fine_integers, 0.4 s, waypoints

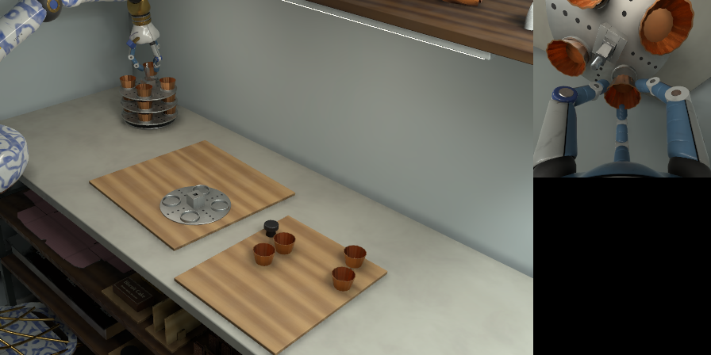R 723 95 164, 16 -1 -99, 7 100 0, 42, tips 0 -29 146, 26 15 146, -25 14 146. Base. Camera -455 -1551 917, 63 59 -50, 70 -71 4
72347,9479,16390,1013,29839,-72,4223,0,-2890,14592,2578,1453,14556,-2519,1407,14603,0,0,0

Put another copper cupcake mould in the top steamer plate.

72364,9421,15539,1021,29825,-33,2761,0,-1974,14273,1326,647,14054,-1423,841,14214,-5,19,2
